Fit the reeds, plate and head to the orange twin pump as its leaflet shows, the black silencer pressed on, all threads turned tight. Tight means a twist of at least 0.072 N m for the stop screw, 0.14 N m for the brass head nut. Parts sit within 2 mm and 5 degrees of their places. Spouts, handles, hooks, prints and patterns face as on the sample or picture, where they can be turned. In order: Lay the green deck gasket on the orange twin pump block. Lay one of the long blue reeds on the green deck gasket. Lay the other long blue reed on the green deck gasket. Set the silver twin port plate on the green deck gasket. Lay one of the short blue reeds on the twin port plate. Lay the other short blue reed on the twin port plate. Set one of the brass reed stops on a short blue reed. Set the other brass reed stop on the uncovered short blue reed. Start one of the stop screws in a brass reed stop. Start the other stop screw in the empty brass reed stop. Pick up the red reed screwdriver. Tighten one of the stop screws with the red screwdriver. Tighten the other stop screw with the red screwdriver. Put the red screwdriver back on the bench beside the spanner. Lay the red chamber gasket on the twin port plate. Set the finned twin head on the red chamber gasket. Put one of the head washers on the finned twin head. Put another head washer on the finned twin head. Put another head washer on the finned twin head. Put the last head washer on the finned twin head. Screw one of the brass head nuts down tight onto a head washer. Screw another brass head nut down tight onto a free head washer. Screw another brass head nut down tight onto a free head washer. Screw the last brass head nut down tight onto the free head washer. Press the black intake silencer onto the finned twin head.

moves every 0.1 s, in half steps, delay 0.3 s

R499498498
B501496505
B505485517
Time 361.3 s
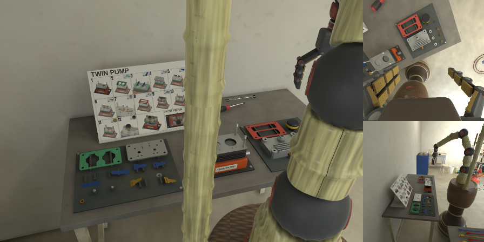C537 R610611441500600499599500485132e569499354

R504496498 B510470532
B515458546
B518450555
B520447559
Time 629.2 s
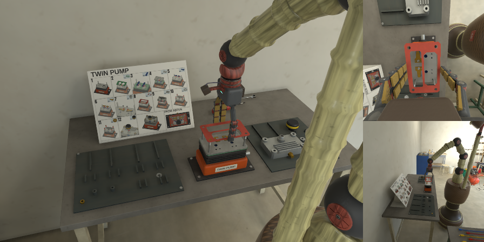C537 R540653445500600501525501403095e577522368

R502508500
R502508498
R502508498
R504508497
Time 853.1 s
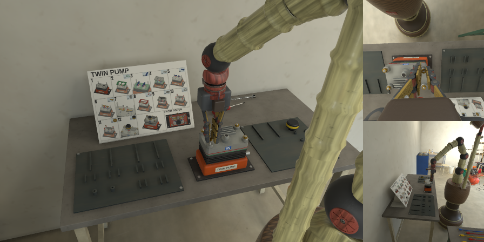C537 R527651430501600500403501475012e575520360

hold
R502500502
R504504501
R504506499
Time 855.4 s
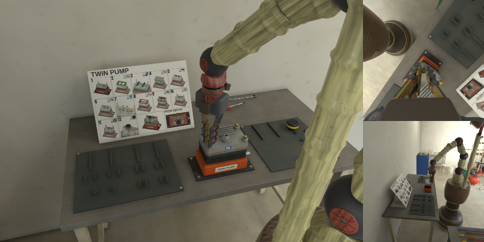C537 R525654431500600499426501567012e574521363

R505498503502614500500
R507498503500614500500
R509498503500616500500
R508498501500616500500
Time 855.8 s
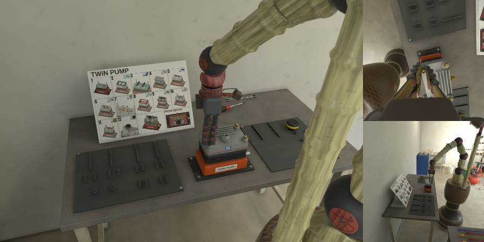C537 R524654432500600499493501600012e573521364

R510498498500616500500
R510498496500616500500
R510498496500616500500
R509498494500616500500
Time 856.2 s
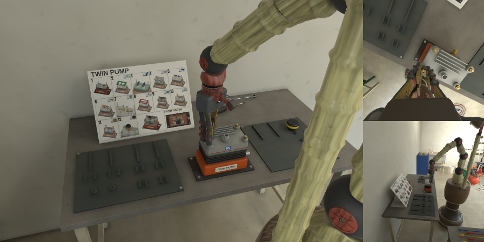C537 R525654434500600500578500562012e573521364

R509498492500614500500
R507498493500614500500
R507498491500616500500
R505498491500616500500
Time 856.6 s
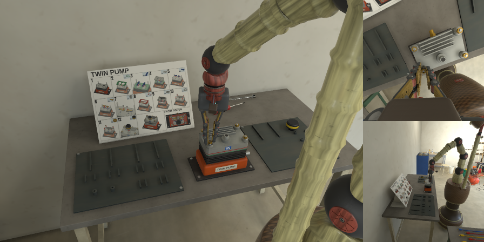C537 R527654434500600500598500481012e574521364

R504498489500616500500
R502498489500616502500
R500498490500614502500
R498498490500614502500
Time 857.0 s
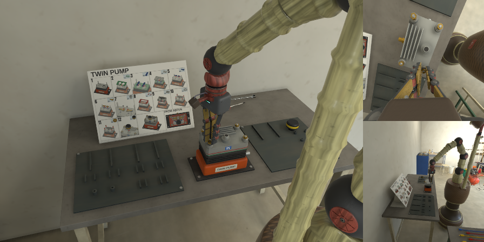C537 R528654433501600500549500413012e574521363

R499498492500608502510
R499498494498566502500
R500498498498512500500
R502498500500452500500
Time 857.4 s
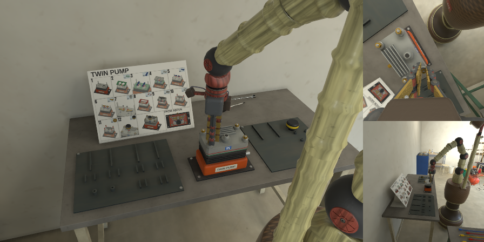C537 R528654432501600500466500406012e575521362

R505496503500406500500
R505496503500388500500
R503496506500384500500
R501498504500382500500
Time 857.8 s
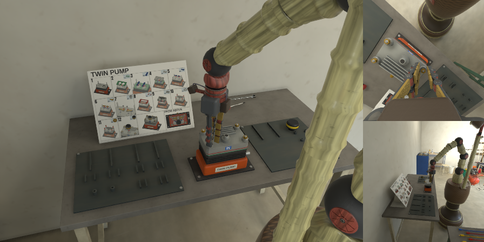C537 R527654431501600500453500412022e574521363

R501498504500384500500
R498496502500384500500
R498496502498384500500
R498496500498384500500
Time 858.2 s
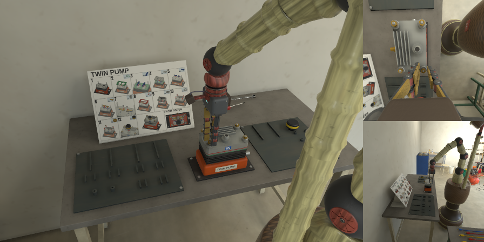C537 R528654433501600500536500407022e574521363

R496498501500384500500
R496498499500382500500
R495498497500382500500
R495496497500384500500
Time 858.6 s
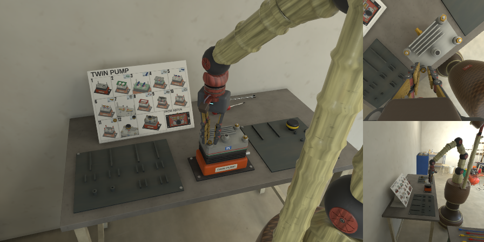C537 R527654433501600499595499468022e573521364

R497496496500384500500
R499498494500384500500
R499498492500384500500
R501498492500384500500
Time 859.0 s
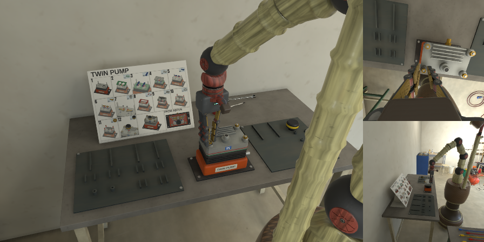C537 R525654433501600500585499552022e573521365

R503496491500384500500
R503498491500384500500
R503498493500384500500
R505498493500382500500
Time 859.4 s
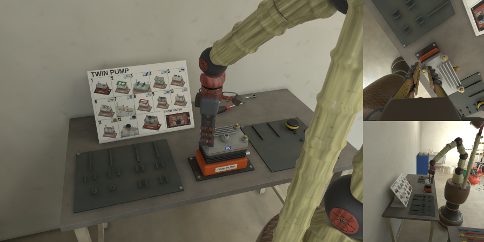C537 R525655432501600500515500599022e573521364

R507496495500384500484
R509496494500386500500
R508496497500394500500
R506496497500434500500
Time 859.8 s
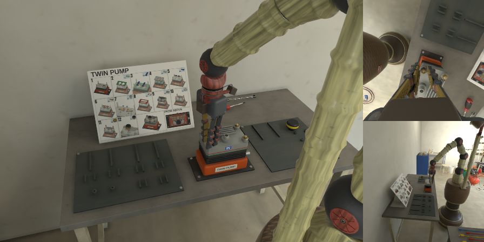C537 R525655431500600500443500582022e573521363

hold
R502496498500496500500
hold
hold
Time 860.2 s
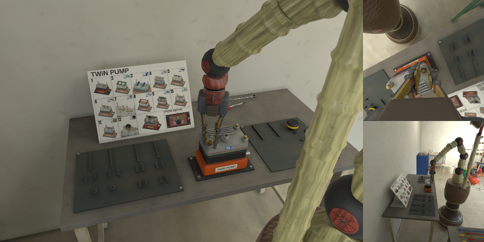C537 R526655430500600500401500514017e574521363

hold
hold
hold
R504496497
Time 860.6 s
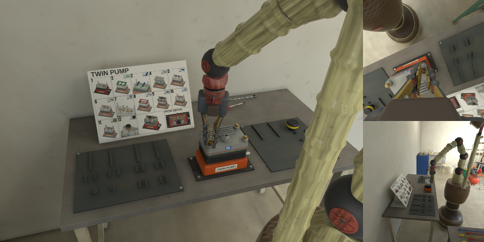C537 R526655430500600500401500512012e574521363

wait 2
R502496500500550500500
R498496500500598500500
R498496502500616500500
R498496502500618500500
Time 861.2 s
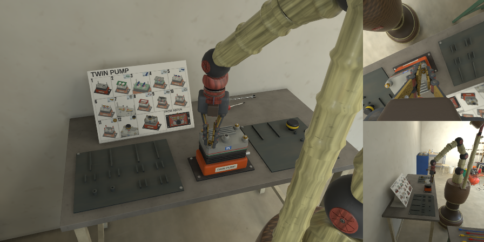C537 R526655430500600500401500512012e574521362

R501496504500618500500
R503496504500616500500
R503496506500616500500
R505496505500618500500
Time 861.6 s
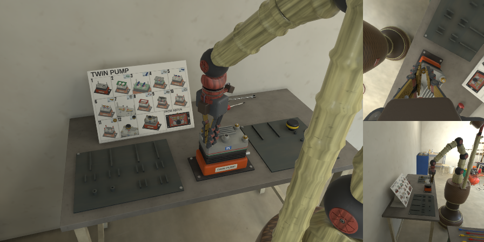C537 R525655431500600500439500579012e573521363

R507496503500618500500
R509496503500618500500
R509496503500618500500
R510496500500618500500
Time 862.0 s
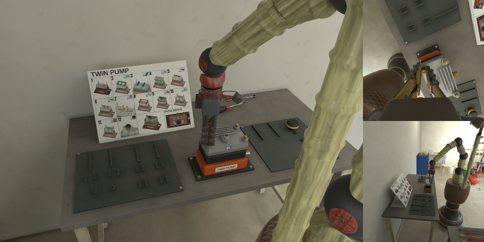C537 R525655432501600500510500599012e573521364

R510496500500616500500
R512496498500616500500
R512496496500618500500
R511496494500618500500
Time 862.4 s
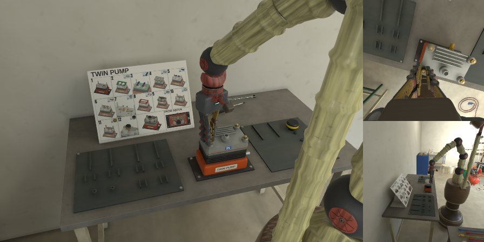C537 R525655434501600500583500555012e573521365

R509496494500618500500
R509496492500618500500
R507496491500618500500
R507496491500616500500
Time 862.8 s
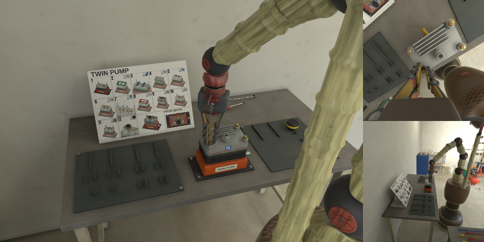C537 R527655434500600500592500461012e573521364

R505496491500616500500
R503496491500616500500
R501496492500616500500
R501496492500608500510
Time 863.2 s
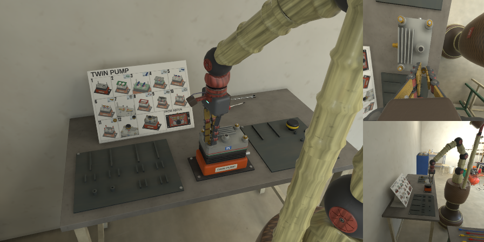C537 R528655433500600500529499404012e574521364

R501496494500568500500
R502496498500514500500
R504496501500452500500
R505496503500406500500
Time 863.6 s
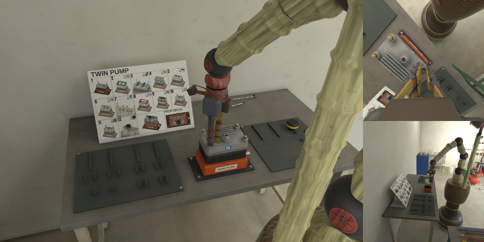C537 R528655431500600499456500410012e574521363

R505496503500388500500
R503496504500384500500
R501496506500382500500
R499498506500384500500
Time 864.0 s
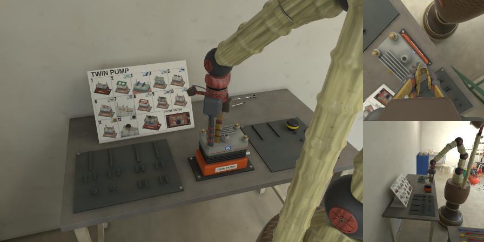C537 R528655432500600499471500404019e574521363

R499498504500384500500
R498496500500384500500
R498496500500384500500
R496498499500384500500
